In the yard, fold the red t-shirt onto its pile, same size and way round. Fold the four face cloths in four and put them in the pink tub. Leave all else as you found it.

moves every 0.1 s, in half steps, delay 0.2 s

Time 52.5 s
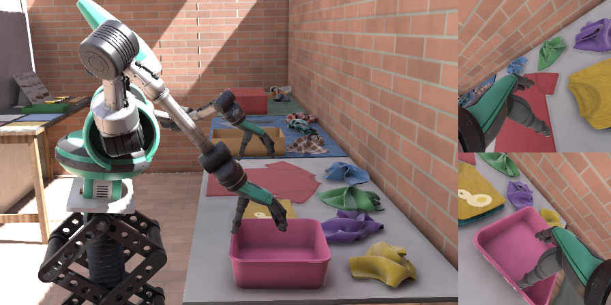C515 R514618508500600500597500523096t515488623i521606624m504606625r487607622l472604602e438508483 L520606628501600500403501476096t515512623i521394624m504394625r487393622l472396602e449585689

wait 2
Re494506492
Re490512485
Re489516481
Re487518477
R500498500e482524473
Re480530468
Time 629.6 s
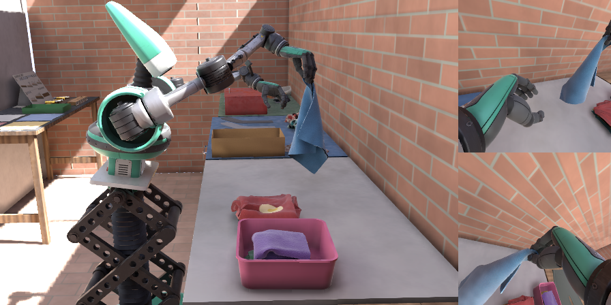C515 R567542641525593473585466460000t517541625i522553626m505549626r487547622l472549610e488532596 L545575715508570429401514504040t515480624i521425626m504425625r488425621l472423609e435564761

hold
hold
hold
hold
hold
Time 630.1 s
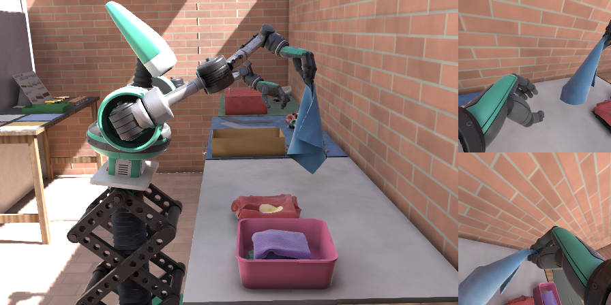C515 R567542641525593473585466460000t517541625i522553626m505549626r487547622l472549610e488532596 L545575715508570429401514504040t515480624i521425626m504425625r488425621l472423609e435564761

hold
hold
hold
hold
hold
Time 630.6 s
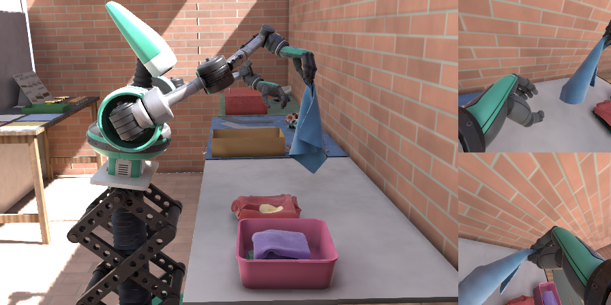C515 R567542641525593473585466460000t517541625i522553626m505549626r487547622l472549610e488532596 L545575715508570429401514504040t515480624i521425626m504425625r488425621l472423609e435564761

hold
hold
hold
hold
hold
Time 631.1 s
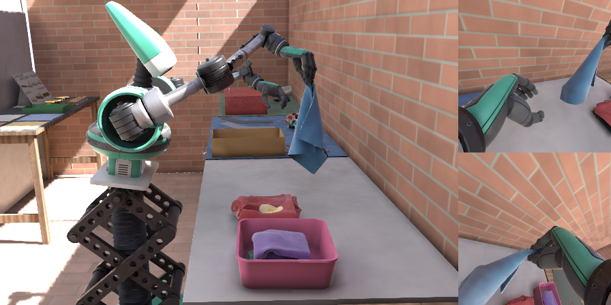C515 R567542641525593473585466460000t517541625i522553626m505549626r487547622l472549610e488532596 L545575715508570429401514504040t515480624i521425626m504425625r488425621l472423609e435564761

hold
hold
hold
hold
hold
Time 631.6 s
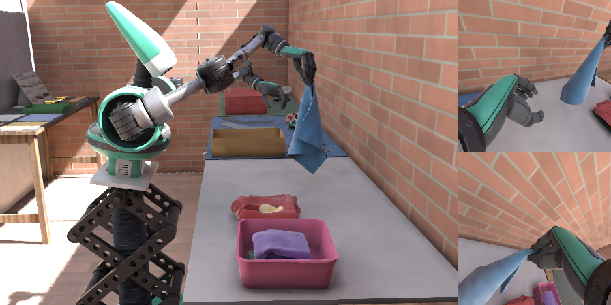C515 R567542641525593473585466460000t517541625i522553626m505549626r487547622l472549610e488532596 L545575715508570429401514504040t515480624i521425626m504425625r488425621l472423609e435564761

hold
hold
hold
hold
hold
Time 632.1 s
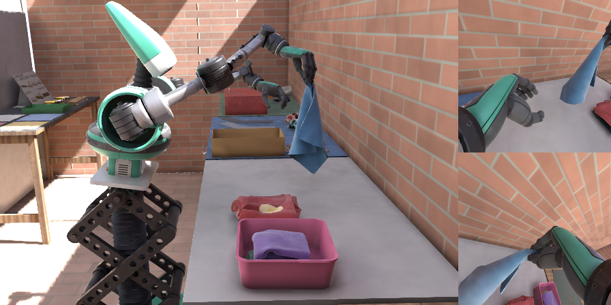C515 R567542641525593473585466460000t517541625i522553626m505549626r487547622l472549610e488532596 L545575715508570429401514504040t515480624i521425626m504425625r488425621l472423609e435564761

hold
hold
hold
hold
hold
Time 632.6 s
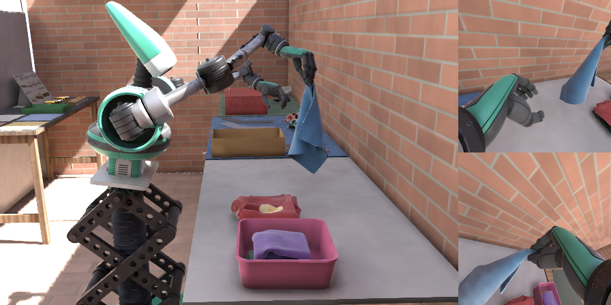C515 R567542641525593473585466460000t517541625i522553626m505549626r487547622l472549610e488532596 L545575715508570429401514504040t515480624i521425626m504425625r488425621l472423609e435564761

hold
hold
hold
hold
hold
hold
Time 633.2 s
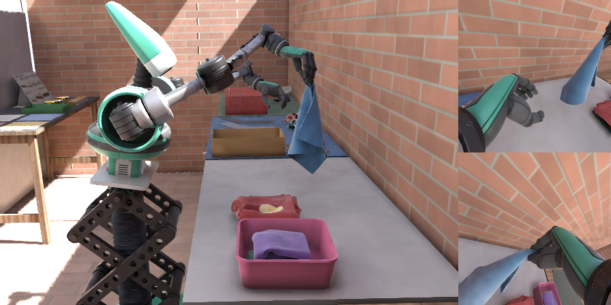C515 R567542641525593473585466460000t517541625i522553626m505549626r487547622l472549610e488532596 L545575715508570429401514504040t515480624i521425626m504425625r488425621l472423609e435564761

hold
hold
hold
hold
hold
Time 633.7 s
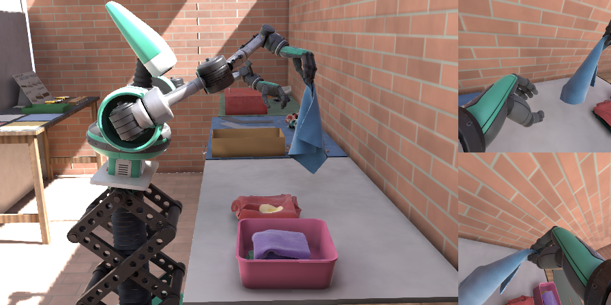C515 R567542641525593473585466460000t517541625i522553626m505549626r487547622l472549610e488532596 L545575715508570429401514504040t515480624i521425626m504425625r488425621l472423609e435564761

hold
hold
hold
R498498501495496503500
R498498501492490506500e496490500
R498500501487484511500
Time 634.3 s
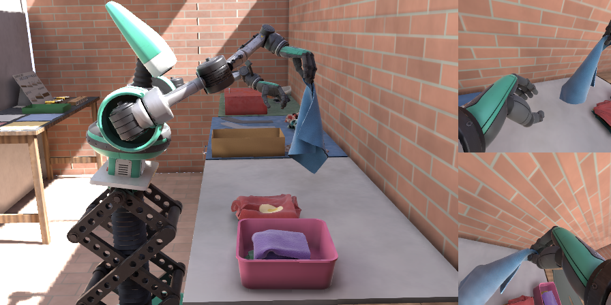C515 R567542641525593473585466460000t517541625i522553626m505549626r487547622l472549610e488532596 L545575715508570429401514504040t515480624i521425626m504425625r488425621l472423609e435564761

R500500500486480511500
R501500502484476512500
R498500501484476512500e500494491
R498500501482476513500
R498500501481476511500
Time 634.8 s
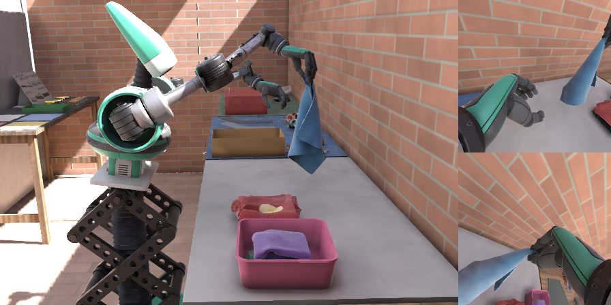C515 R567542641521592466593470477000t517541625i522553626m505549626r487547622l472549610e487531596 L545575715508570429401514504040t515480624i521425626m504425625r488425621l472423609e435564761

R499502503481474511500
R499502503483474511500
R498502501483474511500
R498500501483474511500
R498500501480476510500
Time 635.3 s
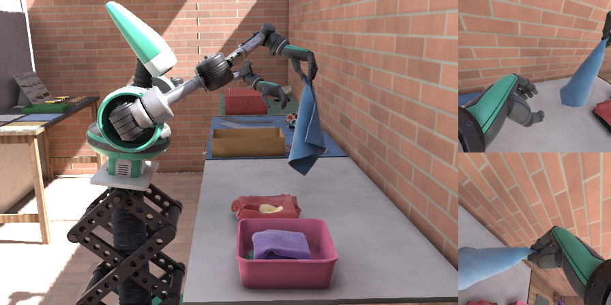C515 R567543641520587456598479503000t517541625i522553626m505549626r487547622l472549610e487530594 L545575715508570429401514504040t515480624i521425626m504425625r488425621l472423609e435564761

R496500502480476510500
R496502502482474509500
R498502501482474509500e498492487
R497502499481474507500
R496500500481474507500
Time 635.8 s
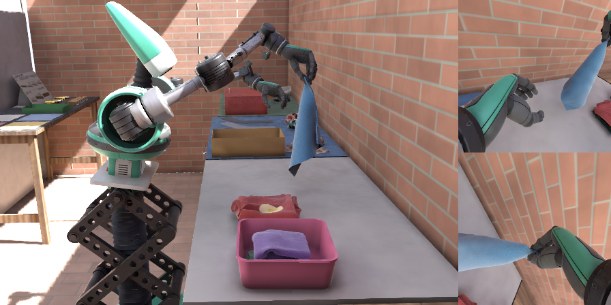C515 R566543641524581446596490528000t517541625i522553626m505549626r487547622l472549610e488530591 L545575715508570429401514504040t515480624i521425626m504425625r488425621l472423609e435564761

R496502502481474507500
R496502502481474507500
R497502499480474505500
R497500499480474505500
R496500500480474505500
